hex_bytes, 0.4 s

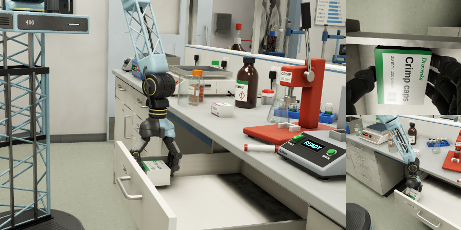R -37 463 1367, 0 100 0, 95 0 30, 76, tips 0 -53 176, 30 47 178, 0 47 178, -30 47 178. Camera 1269, 1 20 98, 100 -5 0

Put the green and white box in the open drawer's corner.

8047FC8A680080080098C800800800800800800800800800800800800
